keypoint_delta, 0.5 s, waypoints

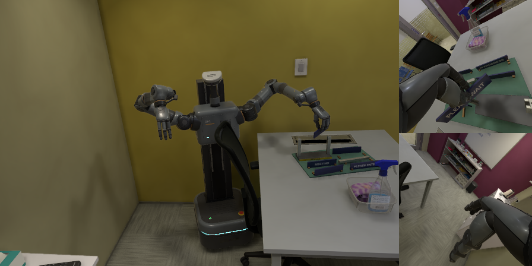R -226 611 1488, 0 100 0, 13 0 -99, 96, tips 17 -13 122, 29 106 123, 6 107 125, -18 107 121. L 659 773 1730, 1 100 4, -56 -2 83, 0, tips 17 -39 123, 24 -56 125, 6 -54 124, -13 -51 121. Base. Camera 1722, -4 39 92, 100 9 0

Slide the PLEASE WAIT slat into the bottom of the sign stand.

R500500500 L483499501492501493505500508t505463479i498522489m500511494r501506497 B500500500
